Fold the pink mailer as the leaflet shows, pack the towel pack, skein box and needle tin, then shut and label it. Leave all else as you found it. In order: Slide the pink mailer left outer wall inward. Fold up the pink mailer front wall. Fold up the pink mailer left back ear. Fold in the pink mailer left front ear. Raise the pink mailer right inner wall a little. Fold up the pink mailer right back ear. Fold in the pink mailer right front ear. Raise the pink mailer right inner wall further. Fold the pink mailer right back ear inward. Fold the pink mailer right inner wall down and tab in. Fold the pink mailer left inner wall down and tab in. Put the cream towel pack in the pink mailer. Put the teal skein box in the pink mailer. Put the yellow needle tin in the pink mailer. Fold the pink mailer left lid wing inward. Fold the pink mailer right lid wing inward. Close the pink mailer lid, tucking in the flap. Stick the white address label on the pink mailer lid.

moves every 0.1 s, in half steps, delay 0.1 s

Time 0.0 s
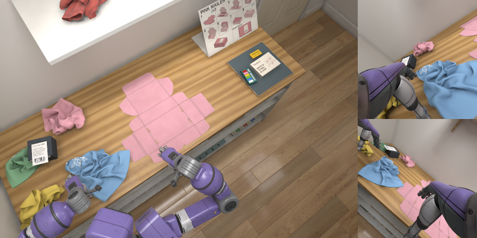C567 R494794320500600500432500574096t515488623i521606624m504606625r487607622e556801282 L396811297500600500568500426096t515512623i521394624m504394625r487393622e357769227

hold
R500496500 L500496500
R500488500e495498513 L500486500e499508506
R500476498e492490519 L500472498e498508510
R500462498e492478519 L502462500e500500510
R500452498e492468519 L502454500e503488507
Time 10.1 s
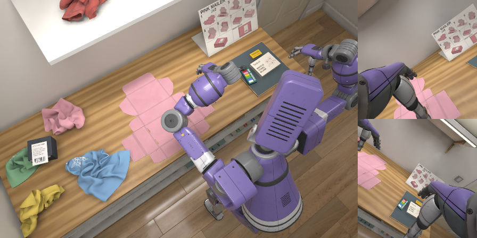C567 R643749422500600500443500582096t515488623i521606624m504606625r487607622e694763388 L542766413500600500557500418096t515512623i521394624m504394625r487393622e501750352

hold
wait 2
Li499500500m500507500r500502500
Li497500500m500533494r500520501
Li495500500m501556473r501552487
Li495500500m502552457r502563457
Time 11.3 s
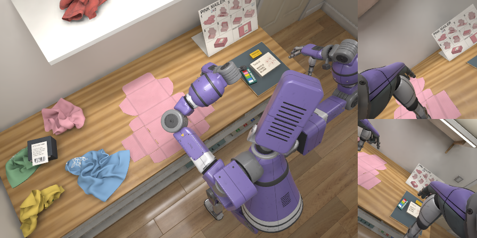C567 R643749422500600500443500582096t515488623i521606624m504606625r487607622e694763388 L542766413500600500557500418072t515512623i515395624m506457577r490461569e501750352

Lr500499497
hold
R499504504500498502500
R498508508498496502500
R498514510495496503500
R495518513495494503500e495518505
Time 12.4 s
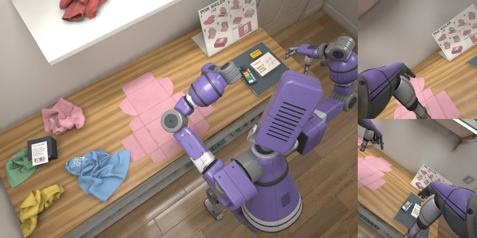C567 R640757428494600492435502576096t515488623i521606624m504606625r487607622e692770389 L542765413500600500557500418072t515512623i515395624m506456574r490460566e501750352

R473550529492484510500e487536505
R467554532491480512500e479540512
R458560532491478512500e474544515
R449564530493478513500e470544516
R438566530495476513500e466544517
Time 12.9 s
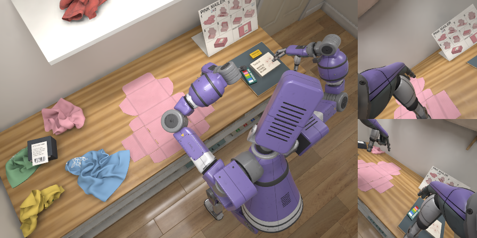C567 R631771435487598482423501563096t515488623i521606624m504606625r487607622e687780392 L542766413500600500557500418072t515512623i515395624m506456574r490460566e501750352

R429568526495474513500e460542522
R419570523495470513500e456542525
R410570517497470512500e451540526
R403566512499470512500e447534527
R392566505502468511500
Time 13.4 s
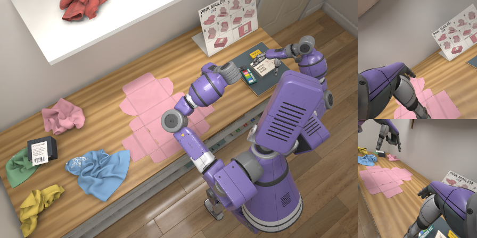C567 R611789441482595474409495542096t515488623i521606624m504606625r487607622e675790398 L542765413500600500557500418072t515512623i515395624m506456574r490460566e501750352

R390562499502466509500e440526530
R385560492504466509500e438520530
R385556485507466508500e436516529
R388552480509466506500e436510529
R391548474511466504500e439504528
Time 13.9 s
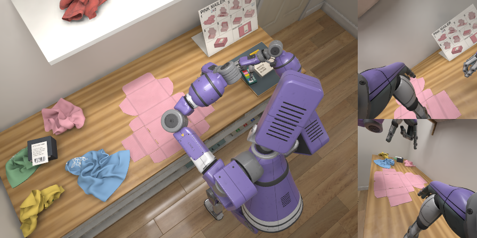C567 R582804439485595472402488512096t515488623i521606624m504606625r487607622e659794407 L542766413500600500557500418072t515512623i515395624m506456574r490460566e501750352

R398544472514468503500e441498526
R400544468514466501500e439494526
R411542468514468501500e442492524
R421538469516470499500e449488520
R431534469516474499500e453486519
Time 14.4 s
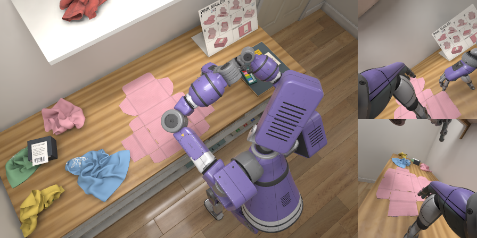C567 R558816432492597479402488482096t515488623i521606624m504606625r487607622e643792413 L542766413500600500557500418072t515512623i515395624m506456574r490460566e501750352

R438532472517474498500e455482517
R450530477517476498500e460484514
R457526481517478498500e463482510
R465524482515482497500e470484508
R472520488513486499500e474486509
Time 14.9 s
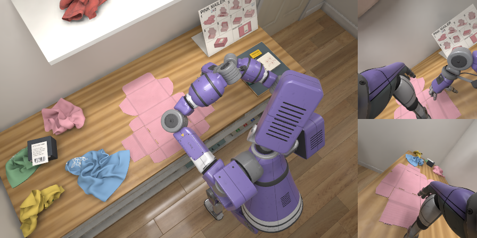C567 R544824426498600492409495459096t515488623i521606624m504606625r487607622e633788417 L542765413500600500557500418072t515512623i515395624m506456574r490460566e501749352

R480518489511488498500e480488508
R483512492509490498500e482490506
R489508496507492497500e487492503
R494506499e494496501
hold
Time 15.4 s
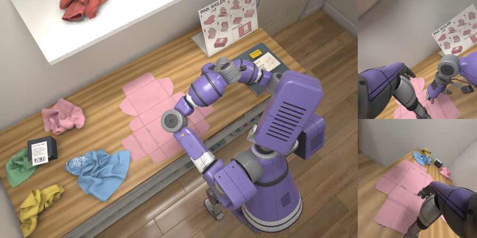C567 R540827424500600500413500451096t515488623i521606624m504606625r487607622e629786418 L542765413500600500557500418072t515512623i515395624m506456574r490460566e501750352

hold
hold
hold
L464522488502496502500t500498501i500502501e466494470
L425544478503492503500i500504502e434484437
L404554471503492503500i500506502e422478416
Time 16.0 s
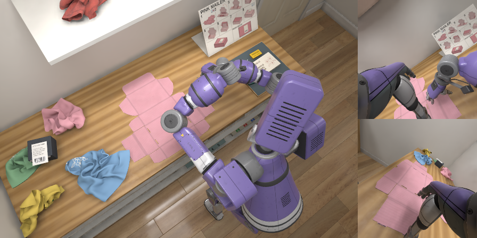C567 R540828424500600500413500451096t515488623i521606624m504606625r487607622e629786418 L537769411499600501558501419071t515512623i515395624m506457574r490460566e494748346

L404552469503492503500t500492502i500513503m500500498r500500499e431478413
L410552470503492503500t500495501i500503501m499500500r500500501e442500420
L408556472503490503500t500490503i500508502m500500499r500500499e451522426
L406554472503490503500t500501500i500497499m500500501r500500501
L406556472503492505500t500500499i500499499
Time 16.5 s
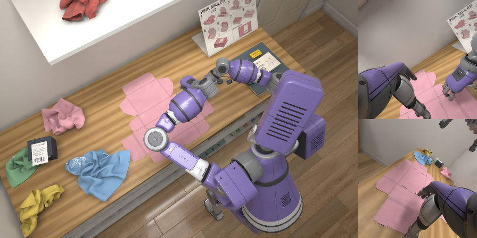C567 R539827424500600500413500451096t515488623i521606624m504606625r487607622e629785418 L513782404496600504564505424056t515502626i515405627m506457574r490460566e479750326

L406556472503492505500t500501498i500496498
L408554472503492505500t500496499i500499498
L406554472505490503500i500502498e478526430
L406556472505490505500t500494500i500504498e482524431
L406554472505490505500t500494498i500502499e487522436
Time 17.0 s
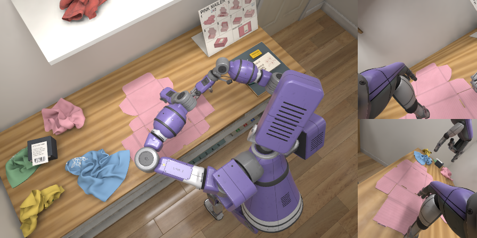C567 R539828424500600500413500451096t515488623i521606624m504606625r487607622e629786418 L489796397492599507570510429053t515501624i515408626m506456574r490460566e473758308

L406554472503492505500t500494497i500505494
L406556472503492503500t500493495i500506496
L406556472505490503500t500490501i500511500m500500498r500500498
L408554472505490505500t500502500i500500498m500500501r500500499
L408554472503490505500t500500496i500501492m500500501
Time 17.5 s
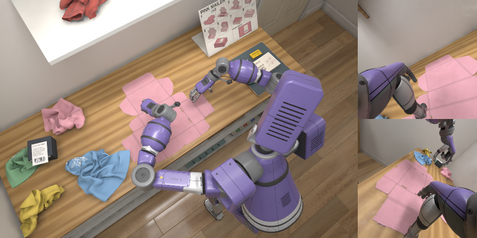C567 R539827424500600500413500451096t515488623i521606624m504606625r487607622e629786418 L467809391489599509574514435039t515490621i515416622m506456574r490460566e471763296

L410552472503492505500t500502493i500498492m500500501r500500501e501510467
L408554472505492505500t500497491i500501492e502508474
L406554472505492505500t499496492i500504493
L414550473505492503500t500495492i500504493
L445534482503494503500t500496499i500504499
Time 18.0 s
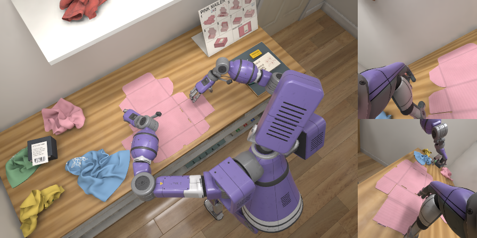C567 R539827424500600500413500451096t515488623i521606624m504606625r487607622e629785418 L441824383484598511579519442034t515487612i515420610m506456574r490460566e472767288

L479514493t500491499i501508499m500500497r500500497
Lt500499499i500501500m500500499r500500499
Lt501495497i501504497m500500499r500500499
Lt501504497i500495499m500500502r500500502
L500500500
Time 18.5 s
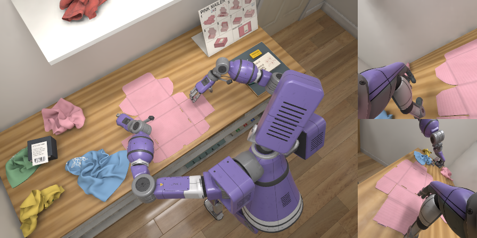C567 R539827424500600500413500451096t515488623i521606624m504606625r487607622e629785418 L436827381483598512580521443025t516481608i516426607m506456573r490460565e472768288

L498512502
L493536503
L489556504
L487562505
L487562505
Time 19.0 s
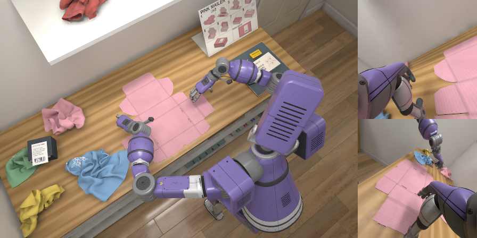C567 R539827424500600500413500451096t515488623i521606624m504606625r487607622e629785418 L434835382483598512580521443031t516484607i516421608m506456574r490460566e473772291

L489560506e505522524
L491548504
L495526503
hold
hold
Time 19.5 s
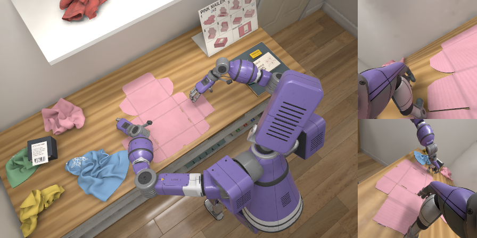C567 R539827424500600500413500451096t515488623i521606624m504606625r487607622e629786418 L432847383483598512580521443031t516484607i516421608m506456574r490460566e474776294

hold
L500502498
L500504500
L500508500
L500510500
L500510500
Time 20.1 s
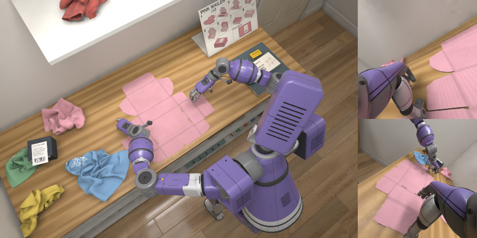C567 R539827424500600500413500451096t515488623i521606624m504606625r487607622e629786418 L432848383483598512580521443031t516484607i516421608m506456574r490460566e474777295

L500508500
L500508500
hold
hold
L500504498
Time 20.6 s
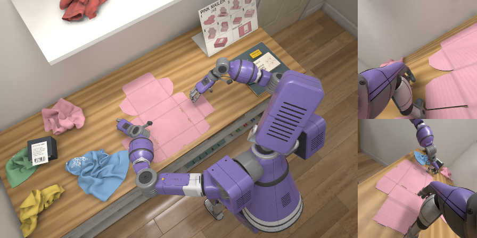C567 R540827424500600500413500451096t515488623i521606624m504606625r487607622e629786418 L432848383483598512580521443031t516484607i516421608m506456574r490460566e474777295

L502502498
L513502497
L523502497t499500500
L528502502t500501500
L530502513
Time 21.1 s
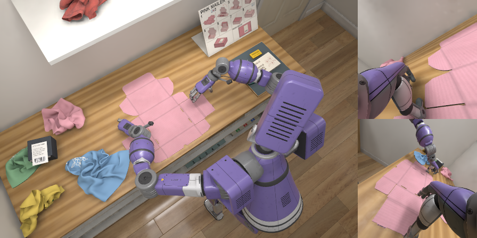C567 R539827424500600500413500451096t515488623i521606624m504606625r487607622e629786418 L435848383483598512580521443029t515483607i516421608m506456574r490460566e474777294

L542502525
L556504537
L564504543
L566504543e506510538
L566504543t502502501
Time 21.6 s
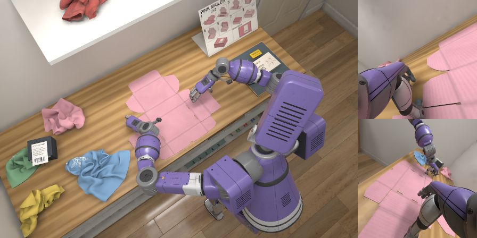C567 R539827424500600500413500451096t515488623i521606624m504606625r487607622e629786418 L447848390483598512580521443030t514484607i516421608m506456574r490460566e475780300

L566502543
L565504541t503502501
L565504541t503501500
L564504543e517512547
L563504540
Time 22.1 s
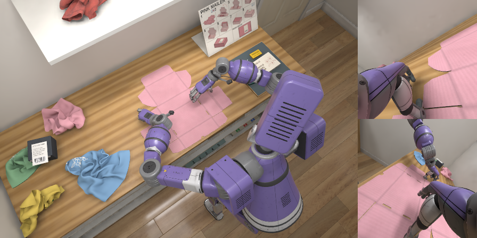C567 R539827424500600500413500451096t515488623i521606624m504606625r487607622e629786418 L463848400483598512580521443031t516485607i516421608m506456574r490460566e478783310

L550504533
L534498522
L514474509
L506450499t501500500
L535450491500504500500t500499500
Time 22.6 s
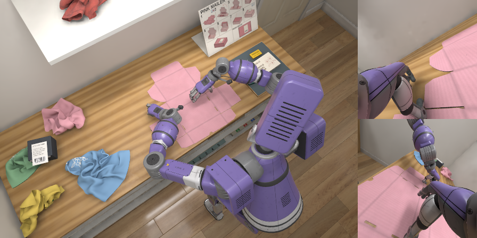C567 R539827424500600500413500451096t515488623i521606624m504606625r487607622e629786418 L472845406483598512580521443032t517486607i516421608m506456574r490460566e480783314

L575468483500510500500t499499500e495488497
L596480480500512500500
L603480479500512500500t499500500
L603482479498512498500
L600482481498512500500
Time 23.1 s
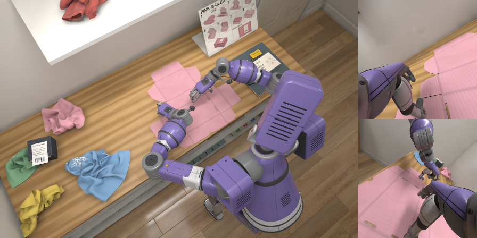C567 R539827424500600500413500451096t515488623i521606624m504606625r487607622e629786418 L492837401484598514575521437031t517485607i516421608m506456574r490460566e480783315

L600482481498512500500e513506527
L603482479498512500500e516506532
L601482479498512500500e521510537
L601484479498512500500e526516540
L600484481500512500500e529516545
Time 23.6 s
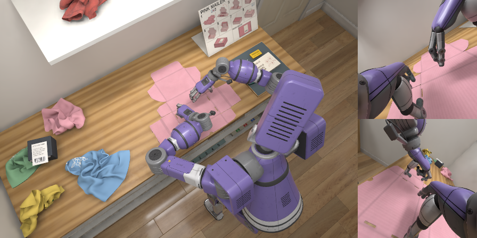C567 R539827424500600500413500451096t515488623i521606624m504606625r487607622e629786418 L518832396486598515567520429031t516485607i516421608m506456574r490460566e484786323

L602482481500512498500e536516551
L600482481498512500500e542518554
L598482480498512500500e547518555
L601482479498514500500e555518557
L596482480500512500500e554496565
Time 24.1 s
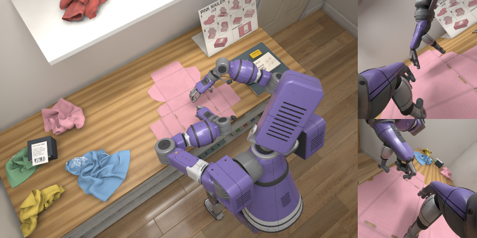C567 R539827424500600500413500451096t515488623i521606624m504606625r487607622e629786418 L544827391488598516559520422031t516485607i516421608m506456574r490460566e496790337

L562488489500508500500e535482548
Le511484523
L500502500
hold
R500504500t500502501i500498501m500497500r500497500
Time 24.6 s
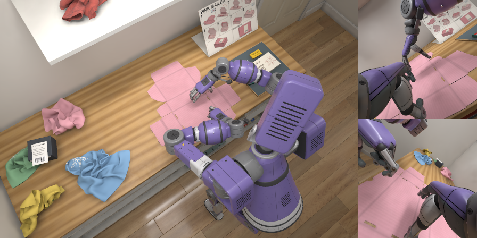C567 R539828424500600500413500451096t515488623i521606624m504606625r487607622e629786418 L554826389488598517556520419031t516485607i516421608m506456574r490460566e500788343

R499526494500502500500t500505501i500495501m500495500r500495500
R499550487500504500500t500507501i500493501m500493500r500493500 L500506498
R499564484500506500500t500511501i500490500m500489500r500490500 L502534490497502497500
R499562485500506502500t500512500i500489500m500488500r500488500 L504566480493504494500
R500552490t500509501i500496501m500498500r500494500 L503584476493506494500e492530470
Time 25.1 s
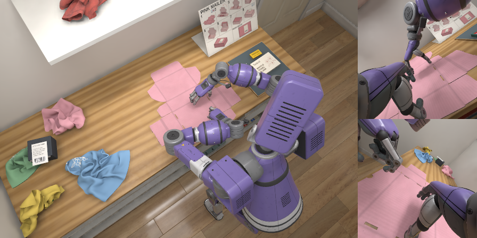C567 R539837422500600500411500453083t515498625i521595625m504596625r488597622e630791416 L555830387490598515555518418031t516485607i516421608m506456574r490460566e500791340

R499538496500502500500t500500499i500499500m500499500r500499500 L505580477495506495500e494526472
R500522500t500501500m500499500r500498500 L503552484497504497500
R500508500t500515500i500491500m500494500 L501520494
Rt500502500i500499500m500498500r500498500
Rt500505500i500497500m500498500r500499500
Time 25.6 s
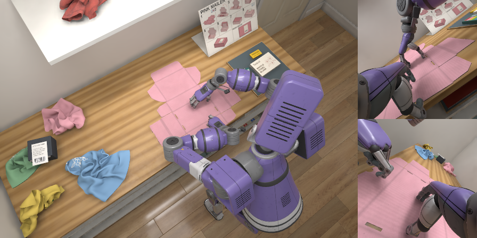C567 R539844421500600500411500455064t515510625i521588626m504590625r488590622e630793414 L555844383493599512553514416031t516485607i516421608m506456574r490460566e499795337

R500500500t500493500i500502500
R500506500
R500512500t500496500i500501500
R500514500
R500516500i500501500
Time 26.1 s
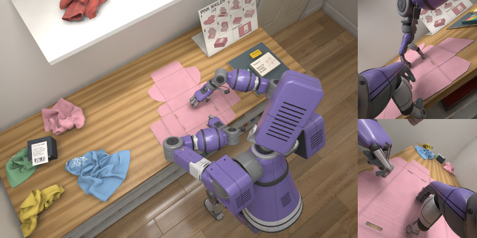C567 R539845421500600500411500455070t515504625i521589626m504589625r488590622e629794414 L555843383493599512553514416031t516485607i516421608m506456574r490460566e499795337

R502522500t500506500i500498500m500499500
R502526500t500511500i500495500m500498500
Rt500512500
R504526501t500511500
Rt500508500i500497500m500499500
Rt500507500i500498500m499500500
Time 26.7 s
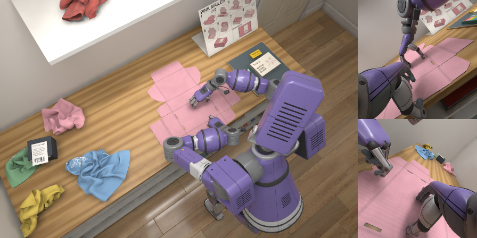C567 R539845421499600500411499455070t516503624i521589625m504588625r488590622e629794414 L556843383493599512553514416031t516485607i516421608m506456574r490460566e499795337

Rt499505500i500499500
R504530501t499504500 L497500503
R504534501m500501501 L496502507
Rt499504501 L496520507
Rt499503501i499500500 L496536507
L497534505
L497520503
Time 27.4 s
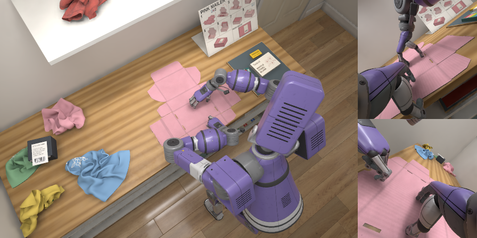C567 R538845421499600500411499455070t516502624i522588625m504587625r488590622e629794414 L555848384493599512553514416031t516485607i516421608m506456574r490460566e500797335

hold
hold
hold
L494502507t499500500
L494502511
L491502514
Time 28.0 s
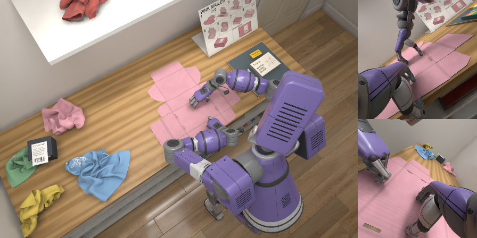C567 R538845421499600500411499455070t516502624i522588625m504587625r488590622e629794414 L555849384493599512553514416030t516484607i516421608m506456574r490460566e500797335

L491502514
L491502512
L494502509500500500500
hold
L494504509t500498499
hold
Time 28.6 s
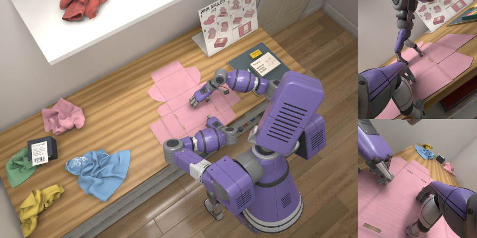C567 R538845421499600500411500455070t516502624i522588625m504587625r488590622e629794414 L554849386493599511552513416032t516486607i516421608m506456574r490460566e499796335

Lt501497499
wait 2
L494500509t501496499
L494496509
L494492509
L494486509t500496498
L494482511t500495497
L493476513
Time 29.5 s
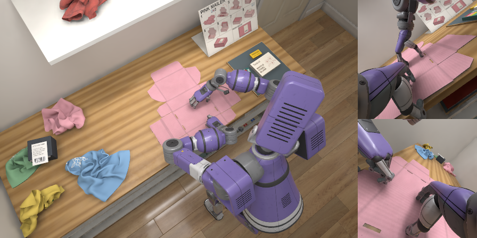C567 R538845421499600500411500455070t516502624i522588625m504587625r488590622e629794414 L554847385493599511552513416032t516486608i516421608m506456574r490460566e499796335

L490472516
L490470518
L487470522
L490474516t500502500e494480511
L490474516t500503501e492478510
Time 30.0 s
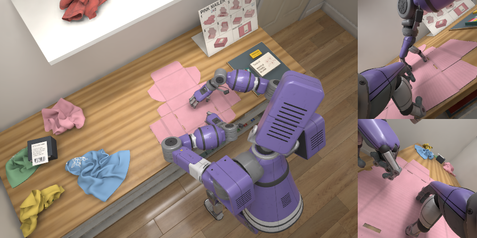C567 R538845421499600500411500455070t516502624i521588625m504587625r488590622e629794414 L552840388493599512553514416027t516481606i516421608m506456574r490460566e497792337

L490476518t500504501
L488480520
L487482522
L491490514
hold
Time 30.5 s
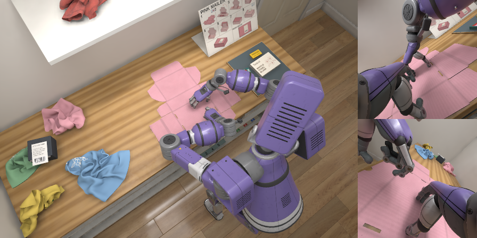C567 R538845421499600500411500455070t516502624i521588625m504587625r488590622e629794414 L550834393493599512553514416031t516484607i516421608m506456574r490460566e496788338

hold
L499500504
L502502498
L521508470
L539518443e520526502
L533540452e519530498
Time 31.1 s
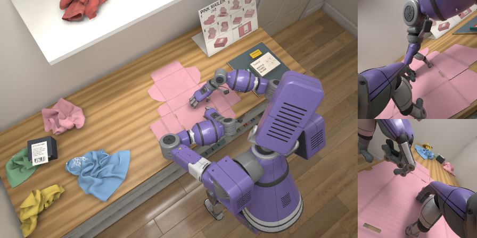C567 R538845421499600500411500455070t516502624i521588625m504587625r488590622e629794414 L552835388493599512552514416031t516484607i516421608m506456574r490460566e498791338

L512560480e512528490
L498564502498500502500e507524487
L494554507e504518489
L497536505e502510492
L499520504
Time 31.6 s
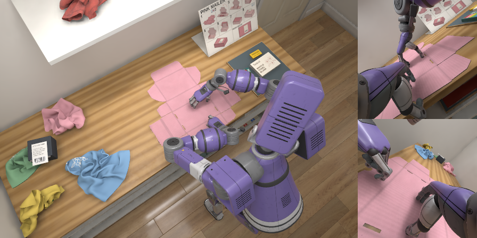C567 R538845421499600500411500455070t516502624i521588625m504587625r488590622e629794414 L555848384492599511552514416031t516485607i516421608m506456574r490460566e500796336

L500508502
hold
hold
L497502503
L496502507
L493502513
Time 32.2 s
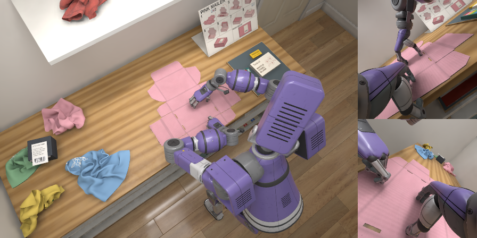C567 R538845421499600500411500455070t516502624i521588625m504587625r488590622e629794414 L555849384492599511552514416030t516484607i516421608m506456574r490460566e500797335

L491502514t499500500
L491504512
L492504510t499500500
hold
hold
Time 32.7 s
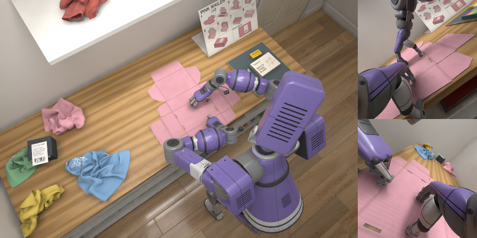C567 R538845421499600501411500455070t516502624i521588625m504587625r488590622e629794414 L554849386493599511552513416033t516486608i516421608m506456574r490460566e499796335

L494504507t499498500
Lt499497499
L494504507502500500500
hold
Lt499496499
hold
L494502507
L494498507t499496499
L494492509
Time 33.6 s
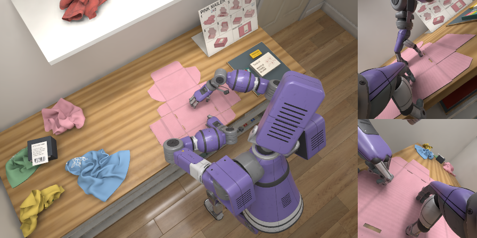C567 R538845421499600500411500455070t516502624i521588625m504587625r488590622e629794414 L554849386493599511552514416032t516486608i516421608m506456574r490460566e499796335

L494488509t499495498
L492482510
L492478510
L491472514t499495497
L488470518
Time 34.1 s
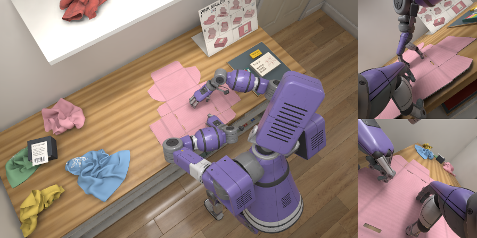C567 R538845421499600501411500455070t516502624i521588625m504587625r488590622e629794414 L554844386493599511552514416031t516485608i516421608m506456574r490460566e499795336

L485470521
L488474518t500500499e492478510
L490476516t500503501
L490476518t501504501
L488478520
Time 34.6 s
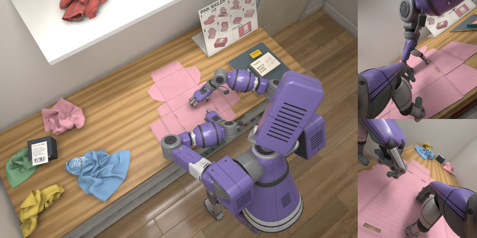C567 R538845421499600500411500455070t516502624i521588625m504587625r488590622e629794414 L551837391492599512552514416029t516483607i516421608m506456574r490460566e497790338

L488482520
L491490514t500501500
hold
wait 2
L499502504
L502502498
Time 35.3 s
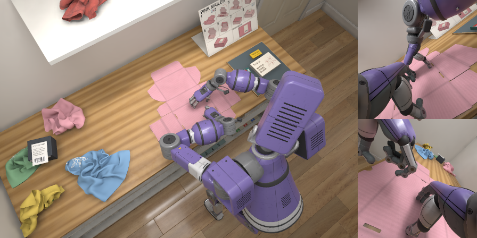C567 R538845421499600500411500455070t516502624i521588625m504587625r488590622e629794414 L550834393492599512552514416030t516484607i516421608m506456574r490460566e496788338

L521508470
L537518441e518526500
L531540451e517530496
L512558482e510528490
L500564500498500500500e505526487
